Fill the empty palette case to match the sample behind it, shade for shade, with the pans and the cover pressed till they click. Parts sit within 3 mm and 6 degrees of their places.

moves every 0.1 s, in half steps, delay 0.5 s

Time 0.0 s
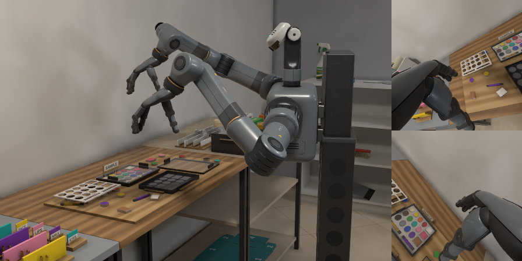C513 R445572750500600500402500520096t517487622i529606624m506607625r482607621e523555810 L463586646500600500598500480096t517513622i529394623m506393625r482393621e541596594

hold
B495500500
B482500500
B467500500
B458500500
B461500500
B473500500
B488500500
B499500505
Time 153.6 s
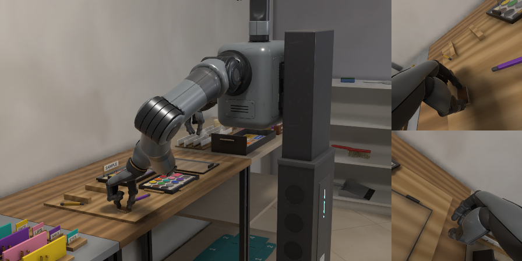C513 R491622797498600500419498558016t517530624i525563624m506563624r487540567e598583757 L435647641499600500594501465011t517473624i525435626m506456575r487460566e472562551

Lt501489497i499512496m500500497r500500497
Lt501488497i499514496
Lm500500497r500500497
Lm500500497r500500497
L502504499i499513495m500500497
L502500499m500500497r500500497
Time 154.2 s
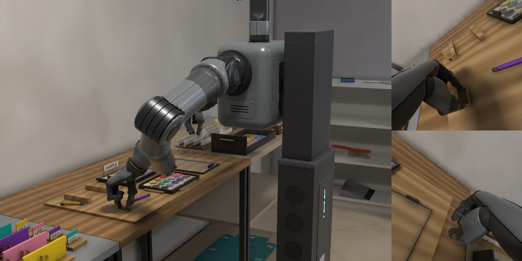C513 R491622797498600500419498558016t517530624i525563624m506563624r487540567e598583757 L435647641499600500594501465008t517472624i525438626m506456575r487460566e472562551

L502488499
L502472503500504500500m500500497r500499497
L513464523500516500500
L525464548500528500500
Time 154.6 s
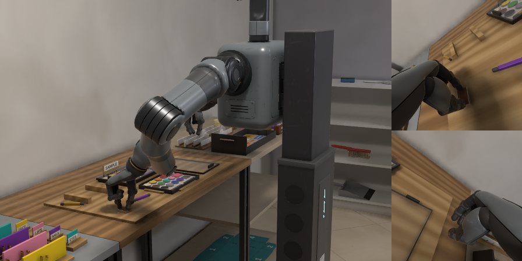C513 R491622797498600500419498558016t517530624i525563624m506563624r487540567e598583757 L435647641499600500594501465008t516472624i525438626m506456570r487460562e472562551

L533478564500534500500m500500497r500499498
R501500502 L537492574499536498500
L540498577500536500500e475542534
L540500574500536500500
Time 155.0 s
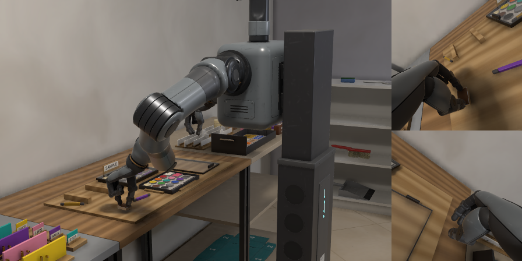C513 R490622797498600500419498558016t517530624i525563624m506563624r487540567e598583758 L435643642499600500593501463008t516472624i525438626m506456567r487459559e472560551

L540500574500538500500
L541498576502538499500
R499500498 L540498574502536499500
L539500573500536500500
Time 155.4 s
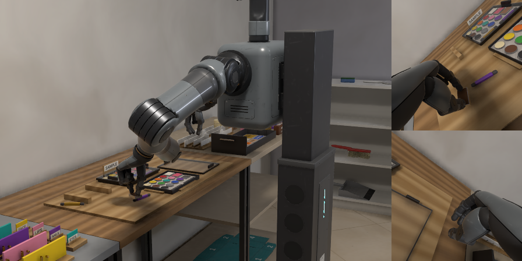C513 R491622797498600500419498558016t517530624i525563624m506563624r487540567e598583758 L443639656500600500580500440008t516472624i525438626m506456564r487458557e469564554

L540500574500536500500
L540498574502536499500e465518562
L540498574502538499500
L540498574500538500500
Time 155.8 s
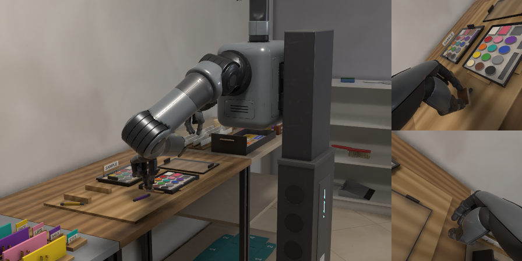C513 R491622797498600500419498558016t517530624i525563624m506563624r487540567e598583758 L451639671500600500563500422008t516472624i525438626m506456564r487458556e463573563

L542498573500536500500
L542500573500536500500
L540500574501536497500
L540498574501536497500
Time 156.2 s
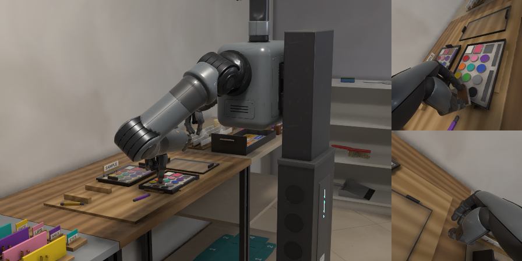C513 R490622797498600500419498558016t517530624i525563624m506563624r487540567e598583758 L461640689500600500536500407008t516472624i525438626m506456564r487458556e456579576

L540500574500538500500
L538504568500536500500
L530510552502526499500
R500500500 L521518534502518499500e497494543
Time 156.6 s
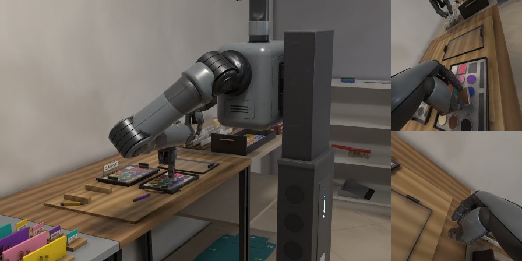C513 R490622797498600500419498558016t517530624i525563624m506563624r487540567e598583758 L469640704499600500512500401008t516472624i525438626m506456564r487458556e450582593

L508512516
L502504503500502500500
hold
hold
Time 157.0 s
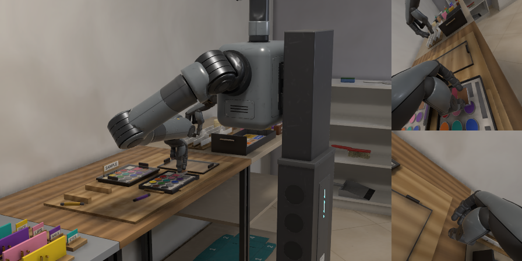C513 R490622797498600500419498558016t517530624i525563624m506563624r487540567e598583758 L478640722500600500481500402008t516472624i525438626m506456564r487458556e446580612

L499506503499492498500
L499514506498484497500
L499516503
L500514500
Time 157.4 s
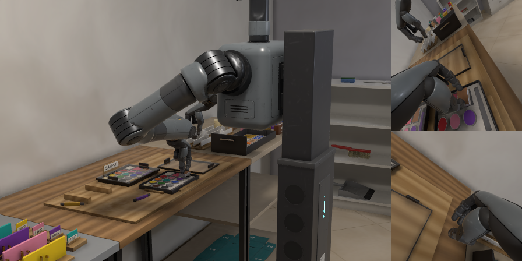C513 R490622797498600500419498558016t517530624i525563624m506563624r487540567e598583758 L480643725500600500476500403008t516472624i525438626m506456564r487458556e445579618

hold
L500504500
hold
hold
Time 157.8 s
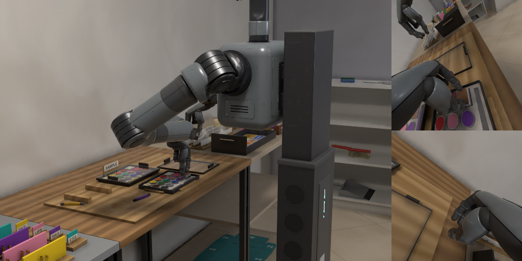C513 R490622797498600500419498558016t517530624i525563624m506563624r487540567e598583758 L480645725502600499482499402008t516472624i525438626m506456564r487458556e447582618

L500520500
L500534500
L498538497
hold
L497522495
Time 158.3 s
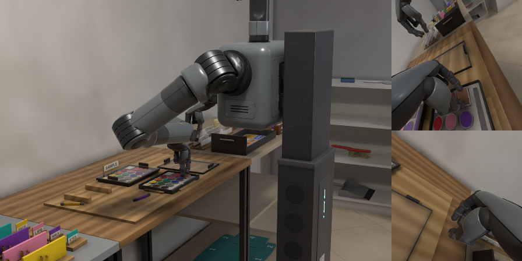C513 R490622797498600500419498558016t517530624i525563624m506563624r487540567e598583758 L480646725502600499482499402008t515472624i525439625m506456564r487458556e448583618

L496506493
L497502495
R500498500
hold
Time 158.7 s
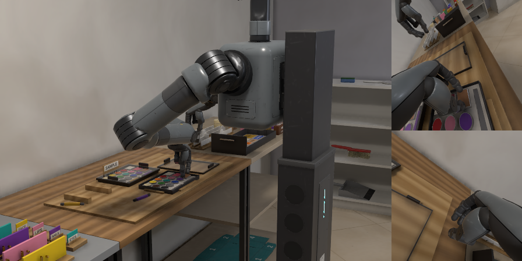C513 R491621796498600501419498558016t517530624i525563624m506563624r487540567e598583757 L481646726502600501482501402010t514476624i524442624m506456564r487458556e448583619

L498504497
hold
L500502500500504500500
L502498499500508500500
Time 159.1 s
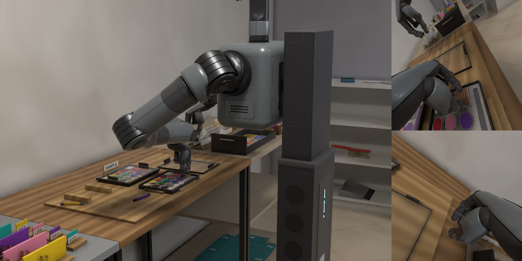C513 R490622797498600500419499558016t517530624i525563624m506563624r487540567e598583758 L480646726502600499482500402009t514474624i525441625m506456564r487458556e448583619

L502500499
L501504502
hold
hold
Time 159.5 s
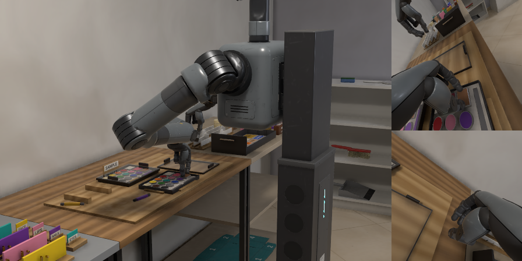C513 R491622797498600500419498558016t517530624i525563624m506563624r487540567e598583758 L480646726502600499482500402009t514473624i525440625m506456564r487458556e448583619

hold
L502500499500506500500
L502496499500508500500
L503498501500506500500
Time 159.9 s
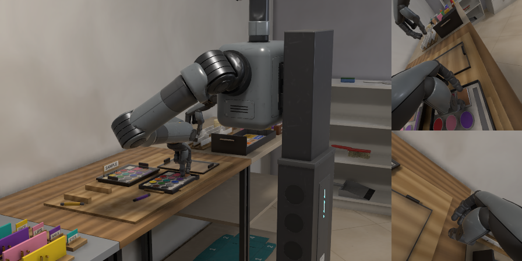C513 R490622797498600500419498558016t517530624i525563624m506563624r487540567e598583758 L480646726502600499479500402009t515473624i525440625m506456564r487458556e447582619

hold
L500502500
L500504500
hold
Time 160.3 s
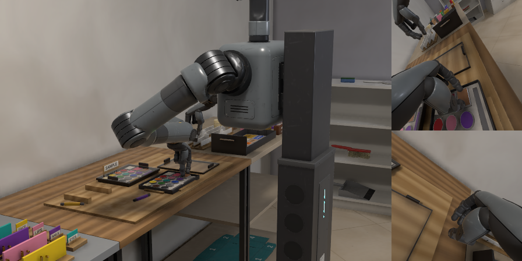C513 R490622797498600500419498558016t517530624i525563624m506563624r487540567e598583758 L480646726502600499477500403009t515473624i525440625m506456564r487458556e447581619

hold
L500518500
L500534500
L499536496
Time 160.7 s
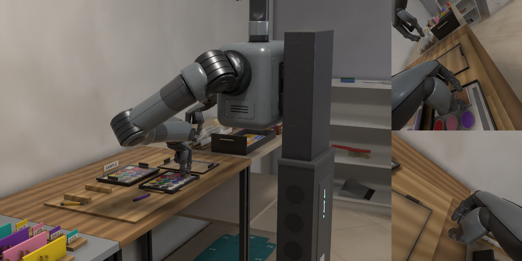C513 R490622797498600500419498558016t517530624i525563624m506563624r487540567e598583758 L481646726502600499474500403008t515473624i525440625m506456564r487458556e446581620

hold
L499520496
L499504496
L499500496
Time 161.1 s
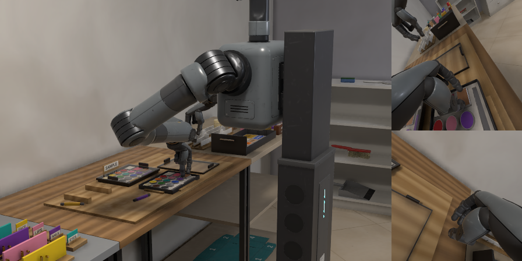C513 R490622797498600500419498558016t517530624i525563624m506563624r487540567e598583758 L481646726502600499474500403009t515473624i525440625m506456564r487458556e447581620

hold
hold
hold
Li499510497m500499500r500499500
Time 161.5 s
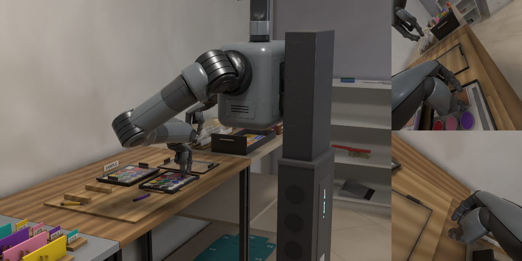C513 R491622796498600501419498558016t517530624i525563624m506563624r487540567e598583757 L481647726501600500474500403009t515475624i525442624m506456564r487458556e447581620

L499500498t503494498i500502499m500500502r500500502
Lt502509500i501485501m500501507r500502506
L500498500t502520500i502475500m500500508r500501507
L501490502t501523500i502473500m500499507r500500507
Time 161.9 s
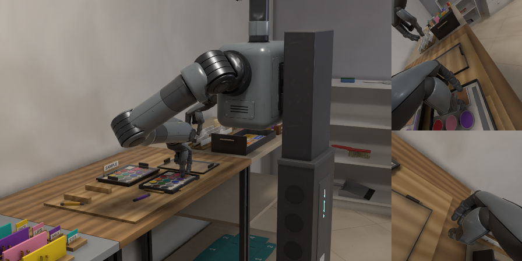C513 R490622797498600500419498558016t517530624i525563624m506563624r487540567e598583758 L481646726502600499474500403009t515473624i525440625m506456564r487458556e447581620

L499484498t500519499i502473499m500500506r500501505
L488480482500504500500t500507499i502477499
L472478458500508500500t500501500i500496500e475462459
L457486435501510502500i500504501e473452441
L448496422501512502500t500499500
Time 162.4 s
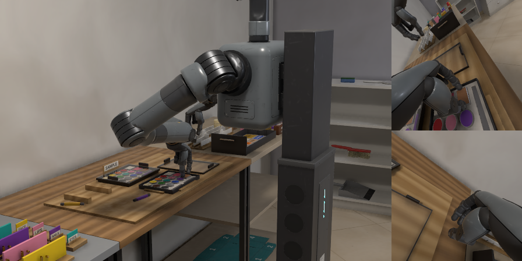C513 R490622797498600500419498558016t517530624i525563624m506563624r487540567e598583758 L480646726502600499474500403016t517478624i525434625m506456569r487459561e447581619

L448500419500512500500
L448502419499512498500
L448502422499512498500i500501500
L448500422500512500500
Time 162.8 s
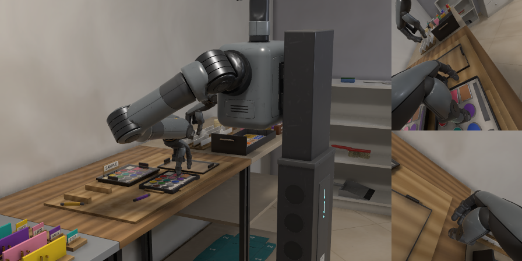C513 R491622797498600500419498558016t517530624i525563624m506563624r487540567e598583758 L478642723502600499472500404047t517495623i528407624m506456575r487460566e443576615

L448502419500512500500
L448502419498514501500
L448500422498514501500
L451500427500512500500
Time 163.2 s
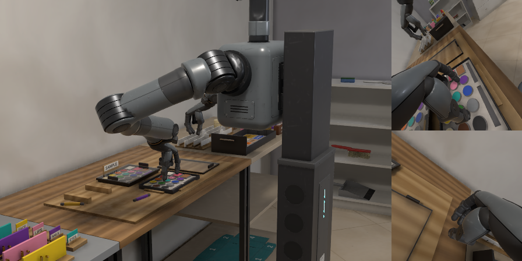C513 R490622797498600500419498558016t517530624i525563624m506563624r487540567e598583758 L466641704501600500463501407043t517494623i527413625m506456575r487460566e440565599

L461504442499508498500
L473508460499506498500
L486506478
hold
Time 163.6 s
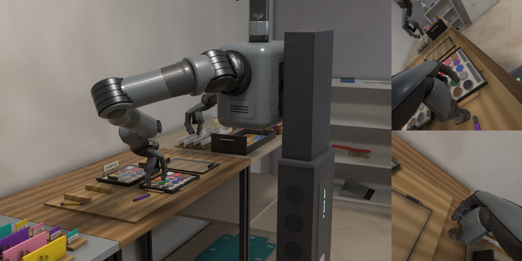C513 R490622797498600500419498558016t517530624i525563624m506563624r487540567e598583758 L454641686500600501455501411043t517494623i527413625m506456575r487460566e440553587

hold
hold
L499516503
L501530504500498500500
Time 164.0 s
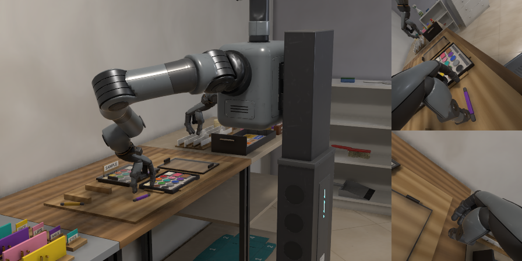C513 R490622797498600500419498558016t517530624i525563624m506563624r487540567e598583758 L445642673500600501449501414043t517494623i527413625m506456575r487460566e442548579

L501528504e494510513
L498520501
R500500500 L500510500
hold
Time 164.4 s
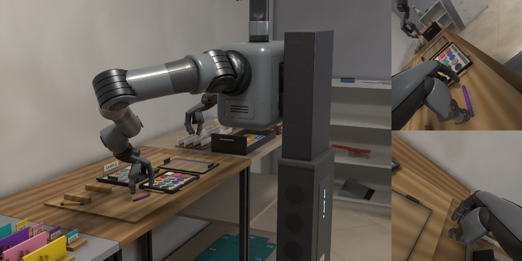C513 R491622797498600500419498558016t517530624i525563624m506563624r487540567e598583758 L445642672500600501449501414043t517494623i527413625m506456575r487460566e443548579

hold
hold
Lt500495501i500505500
Lt500495500
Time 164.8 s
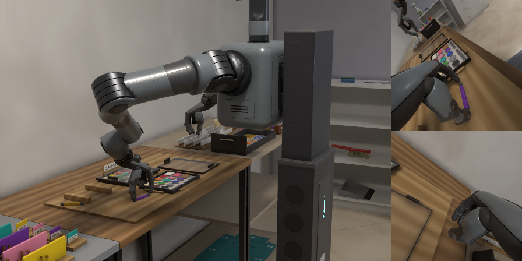C513 R490622797498600500419498558016t517530624i525563624m506563624r487540567e598583758 L445647673500600501450501414043t517495623i527413625m506456575r487460566e442550582

Li500499500
Lt500496500i500499500
Lt500495500
hold
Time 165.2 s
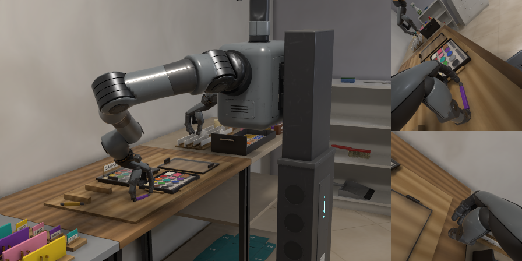C513 R491622797498600500419498558016t517530624i525563624m506563624r487540567e598583758 L445647673500600500450500414042t517494623i527415625m506456575r487460566e442550582

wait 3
R501500502
hold
Lt500497501i500503500m500500499
Lt500493501i500507500m500500497r500499498
Lr500500497
Lt500493500m500500497r500500497
Lt500492500i500505500m500500497r500500497
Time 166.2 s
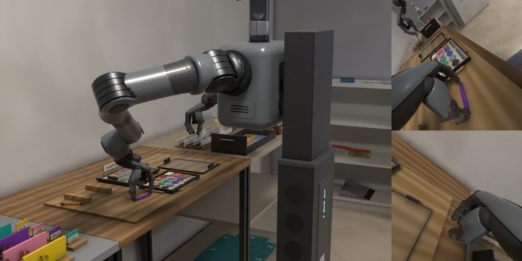C513 R491622797498600500419498558016t517530624i525563624m506563624r487540567e598583758 L444647673500600500450500414042t517493623i527413625m506456575r487460566e442550582

R497500499 Lt500491500i499506500m500500497r500500497
Lt500490500i499507500m500500497r500500497
Lt500489500i499508500m500500497r500500497
L502506499m500500497
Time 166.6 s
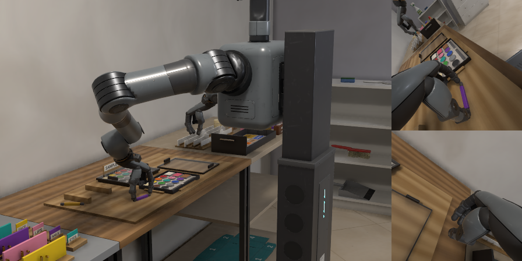C513 R491622797498600500419498558016t517530624i525563624m506563624r487540567e598583757 L445647673500600500450500414039t517492624i527417625m506456573r487460564e442550582

L502502499m500500497r500499498
L502492499500500500500t501490499m500500497r500499498
L502480499
R500500500 L511468512500498500500
